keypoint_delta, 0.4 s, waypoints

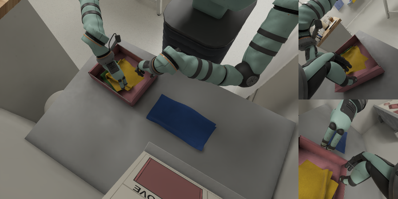R -136 692 353, -1 100 3, 53 3 -85, 26, tips 13 20 104, 18 59 105, 3 59 105. L -29 693 381, 2 100 0, 92 -2 -40, 26, tips 12 -20 104, 18 -59 106, 3 -58 105. Base. Camera 1598, -3 93 36, 100 3 0

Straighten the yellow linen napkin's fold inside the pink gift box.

R433517571488501486518498500t500500500i500500500m500500500 L386517591493501490495498513t500500500i500500500m500500500 B500500500
